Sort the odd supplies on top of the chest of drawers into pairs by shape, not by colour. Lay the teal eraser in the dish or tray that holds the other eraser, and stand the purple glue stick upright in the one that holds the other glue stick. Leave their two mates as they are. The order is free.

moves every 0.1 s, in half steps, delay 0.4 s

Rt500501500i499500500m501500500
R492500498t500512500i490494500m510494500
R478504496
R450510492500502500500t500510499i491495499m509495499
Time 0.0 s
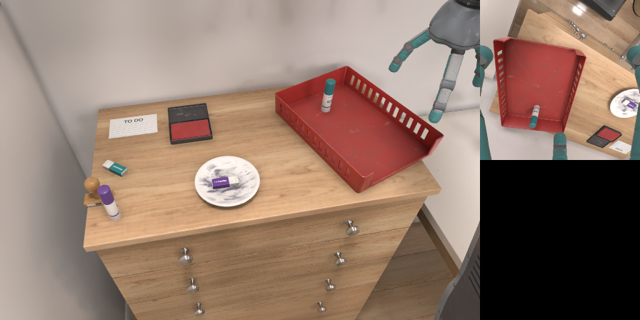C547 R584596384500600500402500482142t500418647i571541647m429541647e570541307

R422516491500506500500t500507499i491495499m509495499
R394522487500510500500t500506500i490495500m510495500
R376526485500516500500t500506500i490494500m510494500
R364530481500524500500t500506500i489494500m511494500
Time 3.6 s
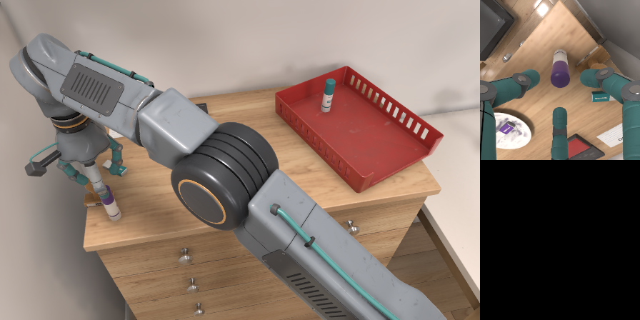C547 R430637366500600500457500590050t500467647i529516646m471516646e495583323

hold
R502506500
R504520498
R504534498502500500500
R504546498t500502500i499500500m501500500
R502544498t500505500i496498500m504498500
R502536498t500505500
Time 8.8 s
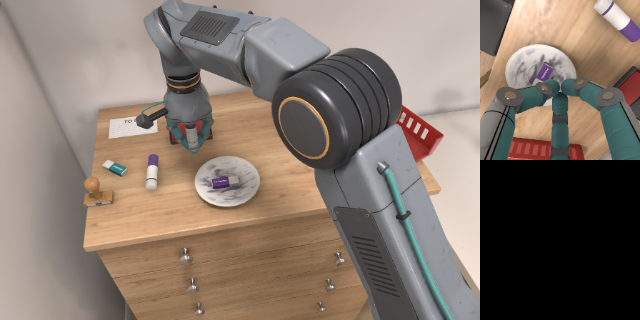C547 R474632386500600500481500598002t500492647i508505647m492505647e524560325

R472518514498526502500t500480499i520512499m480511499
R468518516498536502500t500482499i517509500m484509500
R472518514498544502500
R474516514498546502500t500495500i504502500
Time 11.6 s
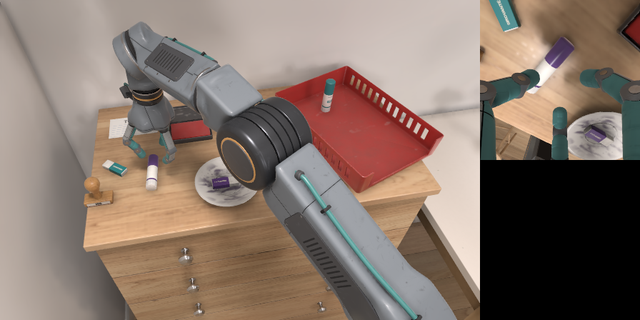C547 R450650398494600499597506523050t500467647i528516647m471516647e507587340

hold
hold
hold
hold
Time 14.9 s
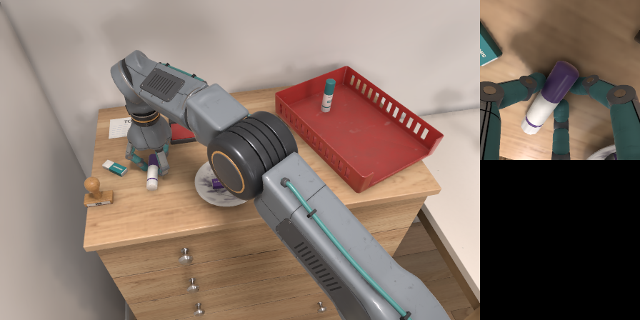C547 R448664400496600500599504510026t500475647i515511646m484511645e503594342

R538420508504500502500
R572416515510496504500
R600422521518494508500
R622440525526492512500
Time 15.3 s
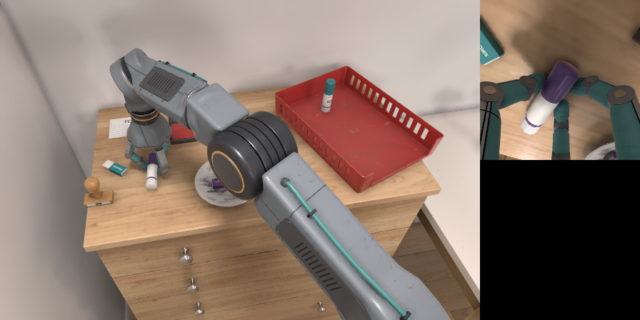C547 R448662400496600500599504510025t500475647i514511645m485511645e503594342

R630454525536488516500
R632464525540486518500
R630468523544486518500
R628472525546486518500
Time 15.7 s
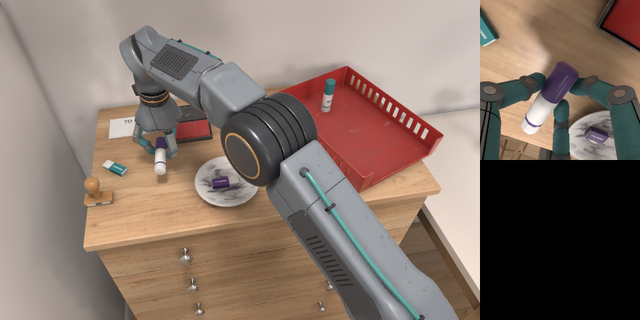C547 R456650402494600504599505512025t500475647i514511645m485511645e511582339

R626474525546486518500
R624474525546484520500
R620476525544484518500
R606478521538488516500
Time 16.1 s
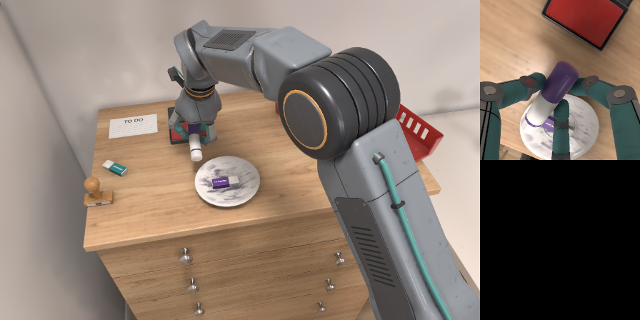C547 R476644407485596523597511520025t500475647i514511645m485511645e528561330

R588482519532492512500
R574484517526494510500
R566488515524494508500
R564488513524494508500
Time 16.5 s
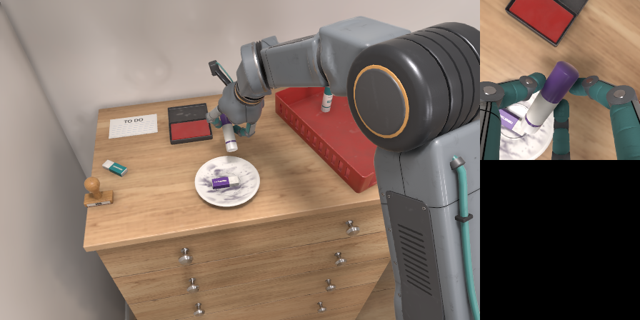C547 R495639411472585544594515532025t500475647i514511645m485511645e543550321

R564488513524494508500
R566488515524494508500
R568486517524492510500
R580482521530490512500
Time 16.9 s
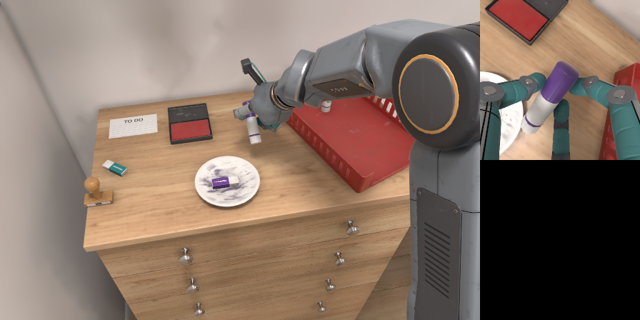C547 R507637414464575555591515539025t500475647i514511645m485511645e551546317

R598478525538488516500
R614474529544488518500
R624474533548488518500
R626474533548486518500
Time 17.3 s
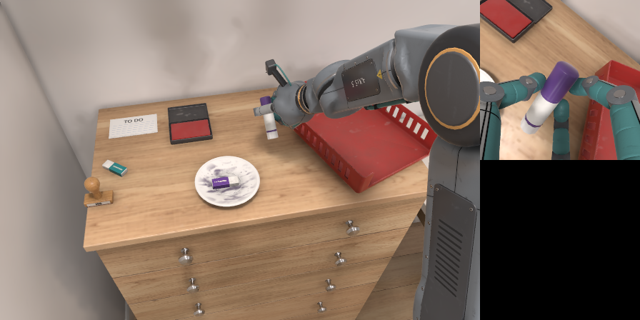C547 R517635416459566563589514544025t500475647i514511645m485511645e556545316

R626478533548486518500
R626492531546486518500
R626510531542488518500
R610542525534490516500
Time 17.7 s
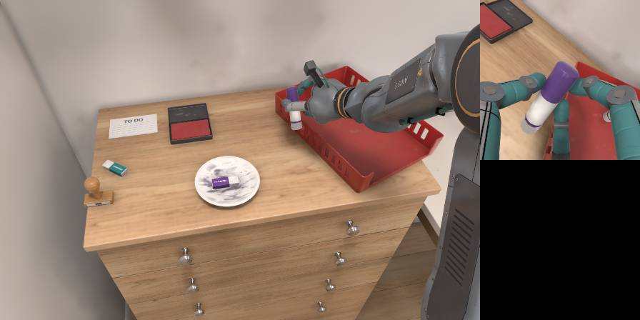C547 R533631421449548571584512552025t500475647i514511645m485511645e565546320

R588568519528492512500
R556582511518494508500
R532582508
R514568502506498502500
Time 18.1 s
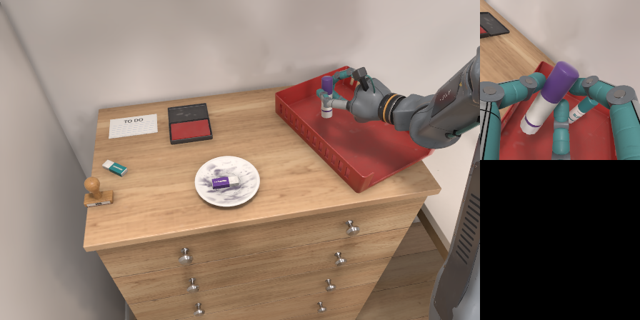C547 R553629426440524576579505561025t500475647i514511645m485511645e578553330

R506550500
R502528498
R500514498
hold
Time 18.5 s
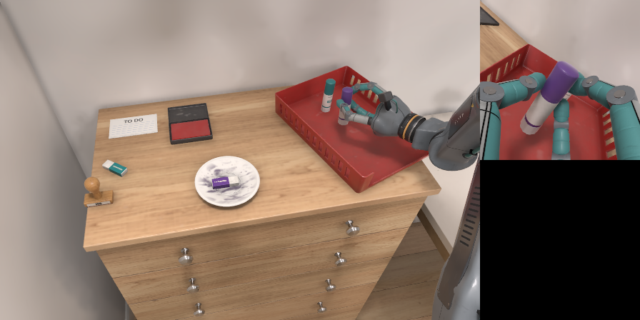C547 R564640429436512576577501564025t500475647i514511645m485511645e589566342

hold
R500498500
hold
hold
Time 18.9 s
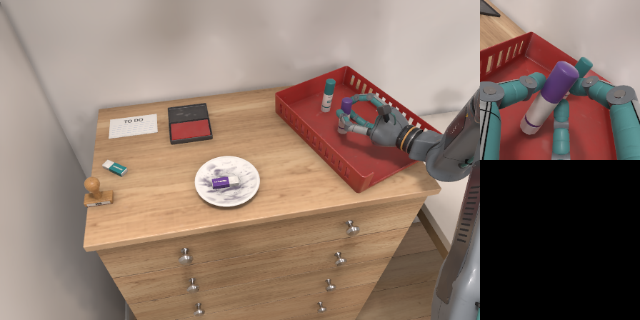C547 R565647429436510576576500565025t500475647i514511645m485511645e592571346

R500502498502500502500
R500506498504500504500
R500512498506500506500
R500512500506500506500
R500512500
R500510500
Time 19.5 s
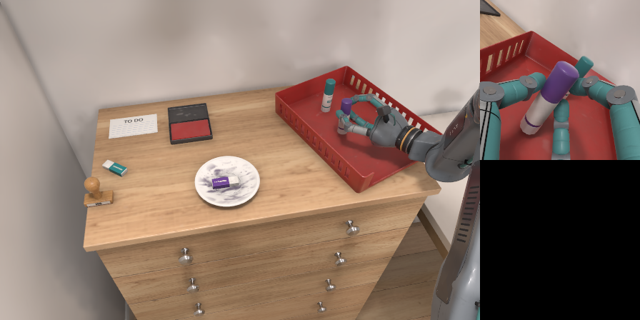C547 R565647429436510576576501565025t500475647i514511645m485511645e592571346

R500510498
R500510498
R500510498
R500498500
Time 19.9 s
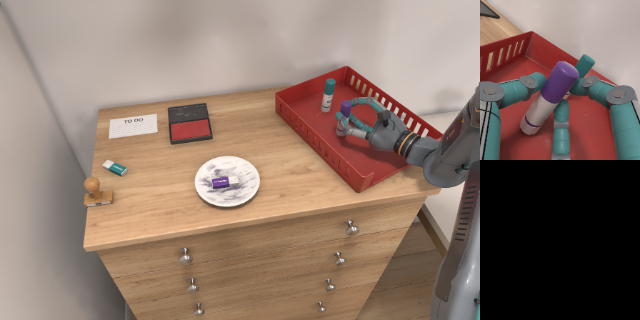C547 R565649429435506576576501565025t500475647i514511645m485511645e593575349

hold
hold
hold
hold
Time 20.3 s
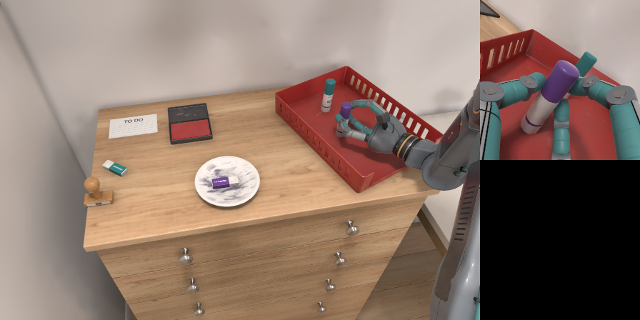C547 R565651429435506576576501565023t500475647i513510645m487510644e593576349

hold
R500498498t500506498i498496499
Rt500503499i499498499m500499499
Rt500499500i501500500m499500500
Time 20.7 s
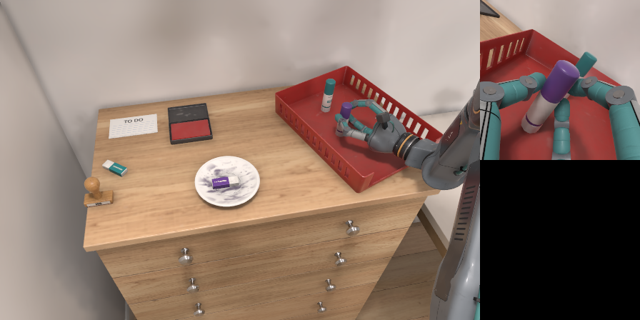C547 R565650429435506576576501565023t500475647i512510645m487510644e593576349

Rt500497500i503501500m498501500
Rt500495500i505502500m496502500
Rt500487500i518509501m484508502
Rt500490499i516508501
Rt500495500m488505502
Ri506502501m494502501
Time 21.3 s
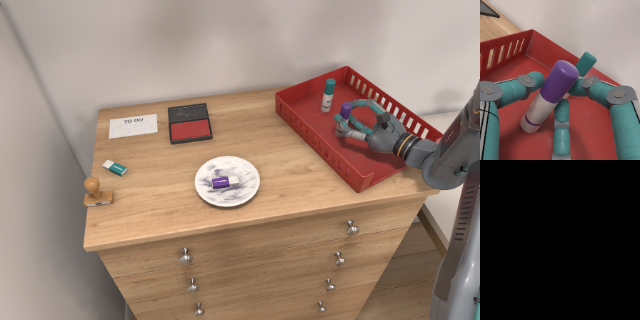C547 R565650429435506576576501565026t500472647i514511645m486511644e593576349

Rt500501500m496501501
hold
R504488494i501500500
R510474488
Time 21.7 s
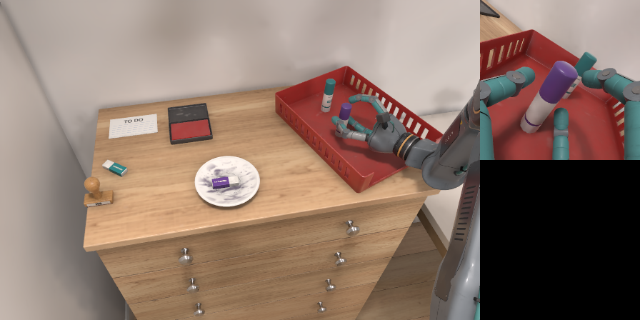C547 R565650429435506576576501565055t500462647i529518646m471518646e593576349

R520450478
R528426470
R522404468
R506390470498500500500
R474396472494502500500
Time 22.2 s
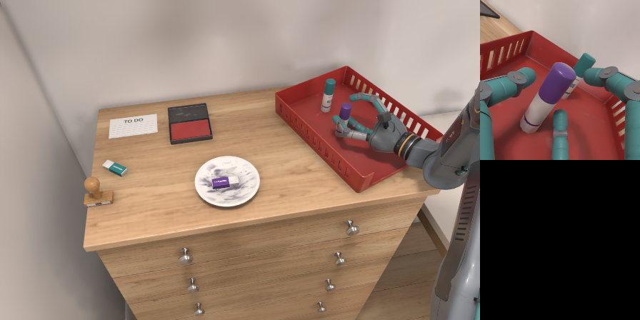C547 R565649428435506576576501565058t500463646i532519647m468519647e593574348

R438412473488504500500t500503500i497498500m503498500
R404446473480506500500t500505500i496497500m505497500
R380476473474508500500
R366500475464510500500t500505500i496498500m505497500
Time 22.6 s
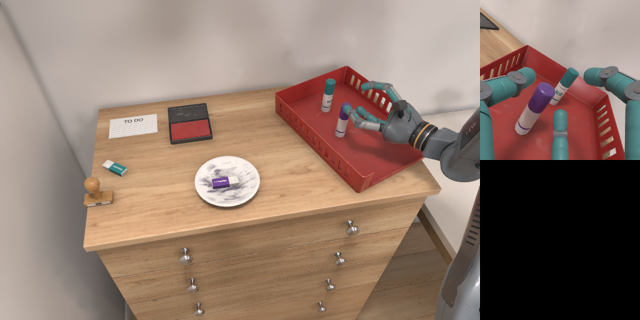C547 R569636424436506576576501565058t500463646i532519646m468519647e593565339

R360514475458512500500t500502500i499499500m501499500
R360520475454514500500t500503499i495497499m505497498
R360522475452516500500t500502500i498499500m501499500
R360522475452516500500t500502500i497499499m503498499
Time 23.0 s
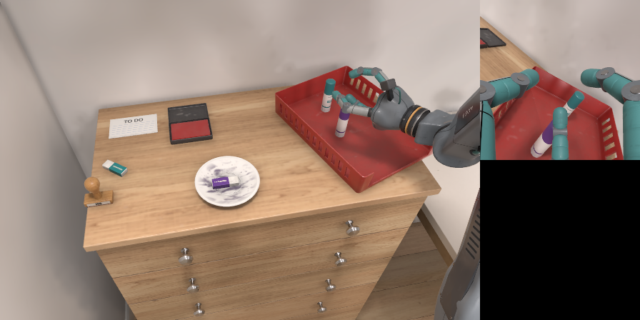C547 R556625420438513577578507562050t500467646i529516646m472517647e581553329

R360522475450516498500t500505499i494497498m507496498
R362522475450516498500t500501500i499500500m501499500
R362522475450514498500t500499501i501501501m498501501
R370520477454514500500t500498501
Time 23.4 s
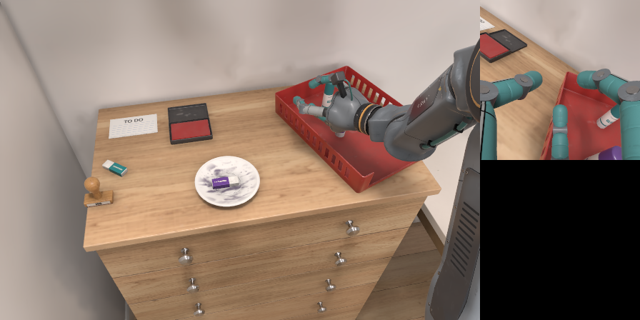C547 R534629417443531576582521553041t500471646i525514646m476514646e567547321

R382520481458512500500
R394518483462512500500
R412514487468510500500
R426510491474510500500
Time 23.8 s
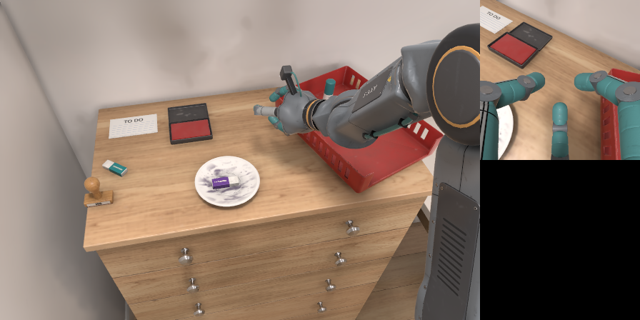C547 R512633413449551570586534538037t500473646i523514646m478513646e556545316

R438508493478510500500
R442508493480508500500
R440510491478508500500
R432510491476508502500
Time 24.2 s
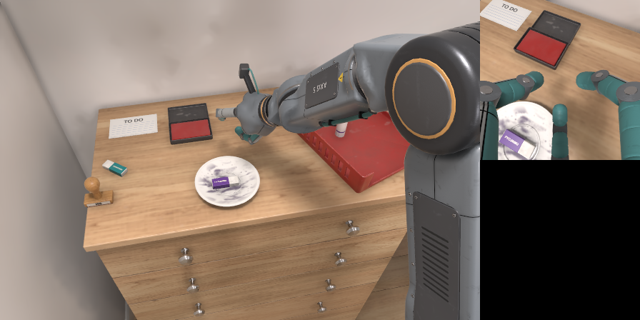C547 R494637410453565560588541525040t500472647i524514646m476514646e547546316

R424512489472510500500
R418514489470510500500
R402518487464512498500
R386520485458514498500
